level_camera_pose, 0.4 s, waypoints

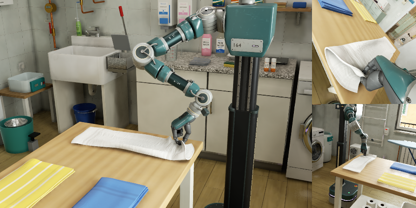R 99 689 1389, 3 100 0, -99 3 -12, 0, tips 14 39 121, 17 53 123, 7 45 63, -10 43 56, -22 42 51. Camera 1566, -1 34 94, 100 1 0
R525672597503600500401503488000t500500500i500500500m500500500r500500500l500500500

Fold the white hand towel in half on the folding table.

R524672598503600501401503488000t506531485i505472484
